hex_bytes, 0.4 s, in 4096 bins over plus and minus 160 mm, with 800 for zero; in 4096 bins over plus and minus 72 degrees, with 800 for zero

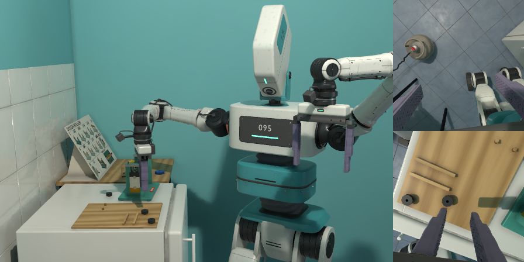R -204 497 1550, 0 100 1, -25 -1 97, 42. L 341 309 1144, 0 100 0, -83 0 56, 128. Base. Camera 607, 0 18 98, 100 1 0

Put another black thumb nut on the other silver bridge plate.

8186D8A3580B7FB680AC5800800800800800800000800800800
